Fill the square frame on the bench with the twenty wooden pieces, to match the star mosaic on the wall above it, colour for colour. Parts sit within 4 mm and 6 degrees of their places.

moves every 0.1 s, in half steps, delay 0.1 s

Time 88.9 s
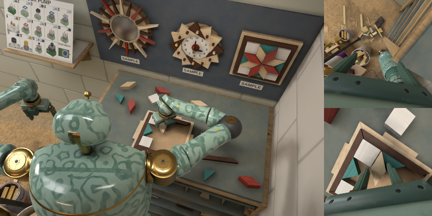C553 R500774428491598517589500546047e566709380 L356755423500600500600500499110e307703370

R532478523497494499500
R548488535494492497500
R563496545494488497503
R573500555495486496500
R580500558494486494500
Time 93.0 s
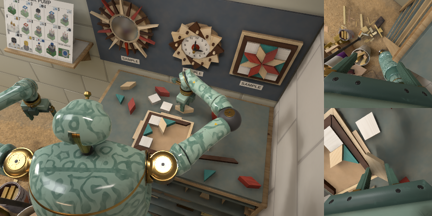C553 R525764443500600500555499584037e564700383 L356755423500600500600500499110e307703370

R417500428498482501500
R418500430498484501500
R416500431498484501500
R416500431498482501500
R419500431498482501500
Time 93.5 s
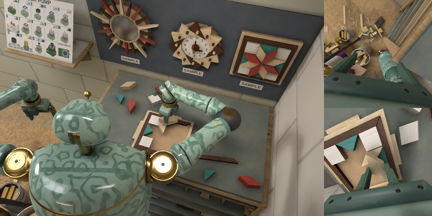C553 R503764425501600500541500591037e563700385 L356755423500600500600500499110e307703370

R427504438499486503500e477496527
R438508448499488503500
R456514463498490501500
R474516478
R487512489
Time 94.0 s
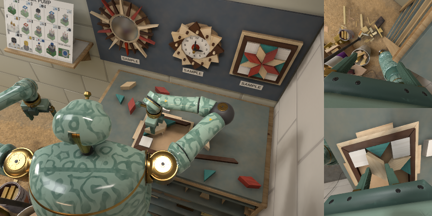C553 R490767414500600500531500595037e557700391 L356755423500600500600500499110e307703370

hold
hold
hold
R502502499
R501506497
R501514497
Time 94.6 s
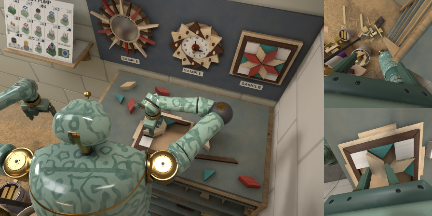C553 R489768413500600499532501595037e557701391 L356755423500600500600500499110e307703370

R499522498501498502500
R498520501
R497512499502498499500
R499508498
R499510498500500500500
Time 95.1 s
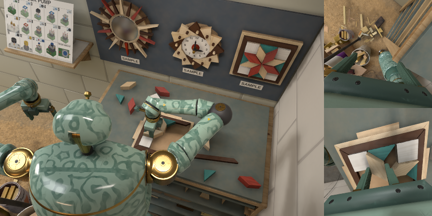C553 R489772413500600500530500595037e557703392 L356755423500600500600500499110e307703370

R499516498
R497518499
R497514499
R500506500500502500500
hold
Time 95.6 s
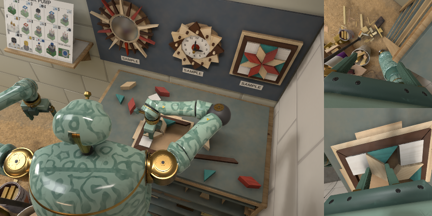C553 R488776413499600500531500595037e556705393 L356755423500600500600500499110e307703370

hold
hold
R500500500500500500510
hold
hold
hold
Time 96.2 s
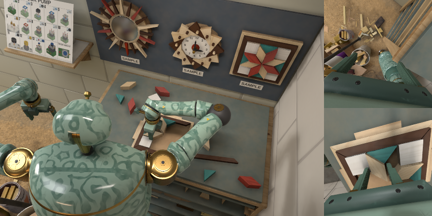C553 R488776413499600500531500595047e556705393 L356755423500600500600500499110e307703370

R499494498
R501484497
R507476500
R519472505500502500500
R539476512500506500500
R562486520500510500500
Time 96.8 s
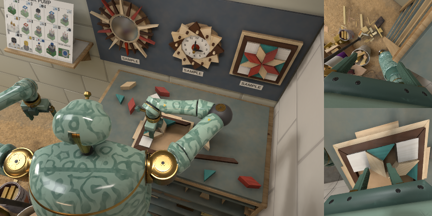C553 R491771414499600500532500595047e560703389 L356755423500600500600500499110e307703370

R579496526500512500503
R593500529500514500500
R600500533500516500500
R600500533501516497500
R600500533501516497500
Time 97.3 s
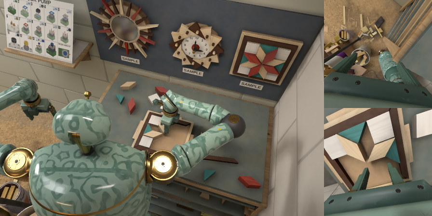C553 R516770423499600500545500589050e570704374 L356754422500600500600500499110e307703370

R600500533500516500500
R601498532500516500500
R602498533501516497500e509496479
R600500533501516497500
R600498533502516499500
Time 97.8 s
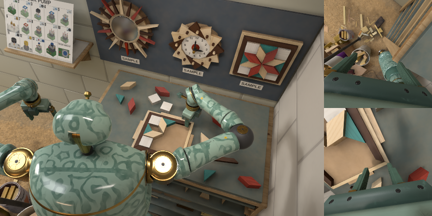C553 R541770431499600500557501582050e573704366 L356754423500600500600500499110e307703370

R600500533500516500500
R600500533499516498500
R592504532501514497500
R579508529501512497500
R561514522502510499500
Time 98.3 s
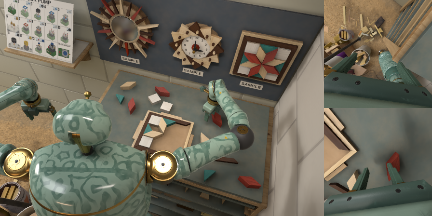C553 R568771439499600499568501573050e572705368 L356755423500600500600500499110e307703370

R540518514
R520514507501502497500
R506506503
hold
R500500500
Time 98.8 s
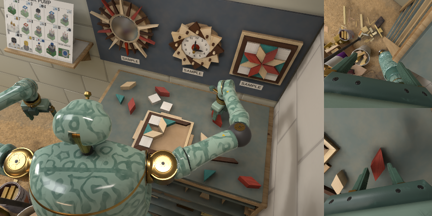C553 R574774441500600500570500571050e572706370 L356755423500600500600500499110e307703370

hold
R500504500
R499512498
R499516498501500502500
R499510498
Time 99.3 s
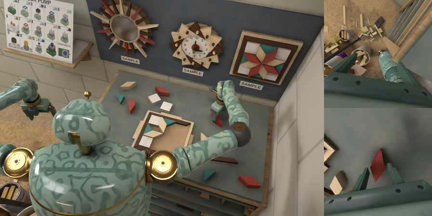C553 R574777441500600500570500571050e572707370 L356755423500600500600500499110e307703370

hold
R500500500
R500500500500500500460
R500500500500500500460
R499498498500500500461
hold
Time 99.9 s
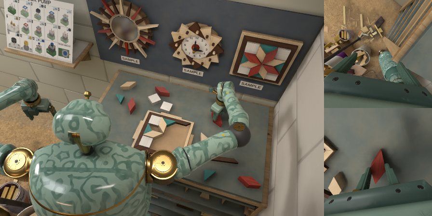C553 R574777441499600500570500571037e572707371 L356755423500600500600500499110e307703370

hold
R497488499
R492476498500498500500
R478456494500496500500
R459440489500494500500
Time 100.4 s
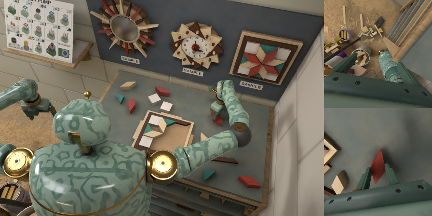C553 R572772441500600500569500572037e572706369 L356755423500600500600500499110e307703370

R433440483500490500500
R415454480499486498500
R402474478497484499500e498484501
R395488475498482501500e497486506
R393496474499482503500
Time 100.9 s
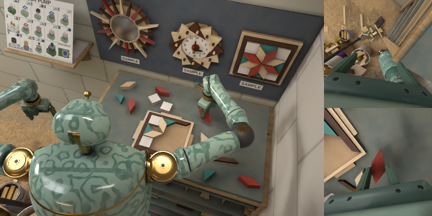C553 R549762436501600500560499580037e572701367 L356754423500600500600500499110e307703370

R393500474499484503500
R392500477498484501500
R391500475500482500500
R393500474498482501500
R393500474499482503500
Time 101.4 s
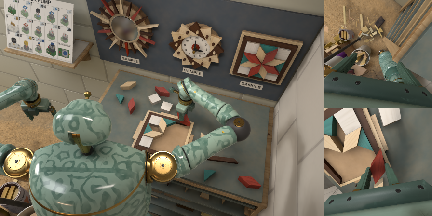C553 R519762429501600500545500589037e569700375 L356754423500600500600500499110e307703370

R394500476499484503500
R396502477501484502500
R406504478500484500500
R420508481498486501500e461492548
R444514486
